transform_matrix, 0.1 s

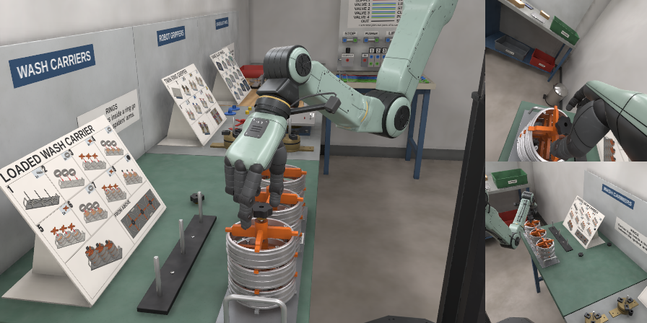R 456 491 195, 1 -1 -100, 42 91 -1, 50, tips 20 9 149, 19 103 150, 8 52 89, -13 48 79. Base. Camera 369 1184 543, 16 -92 -35, -99 -16 -2
matrix: -0.907 0.420 0.005 0.456 0.420 0.907 -0.010 0.491 -0.009 -0.007 -1.000 0.195; gripper: 0.050; thumb: 0.020 0.009 0.149; index: 0.019 0.103 0.150; middle: 0.008 0.052 0.089; ring: -0.013 0.048 0.079
base: 0.000 0.000 0.000

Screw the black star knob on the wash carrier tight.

matrix: -0.993 0.114 0.000 0.457 0.114 0.993 -0.006 0.497 0.000 -0.006 -1.000 0.195
